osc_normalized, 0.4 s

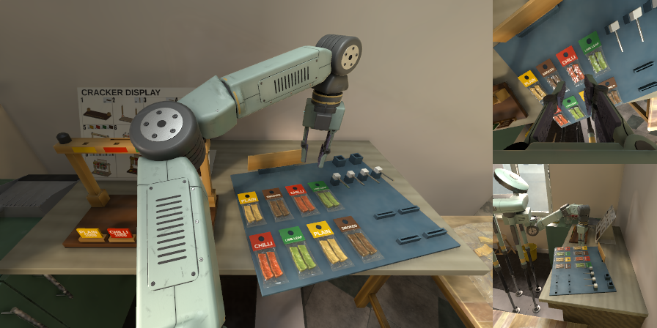R 619 -359 177, 0 1 -100, -59 -81 -1, 32. Base. Head -20 36. Camera 239 -30 493, 76 -28 -59, -34 -94 0

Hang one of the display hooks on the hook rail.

[0.109, -0.506, -0.139, -0.005, 0.006, 0.448, 0.47, 0.000, 0.000, 0.000, 0.000, 0.000]
